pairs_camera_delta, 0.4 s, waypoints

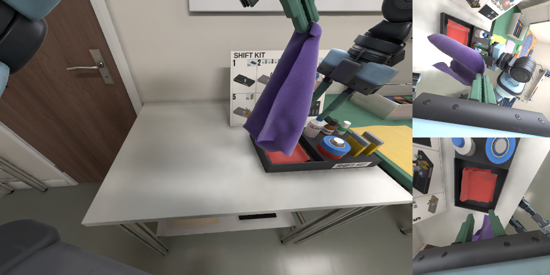R 287 -74 356, -20 68 70, 46 70 -54, 32. L 150 -179 209, 70 49 51, 71 -54 -45, 3. Base. Head 14 43. Camera 387, 0 -73 -68

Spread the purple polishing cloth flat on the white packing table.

L: position x=+0 y=+0 z=+0 grip=+3 | base forward=+0 left=+0 turn_left=+0.0
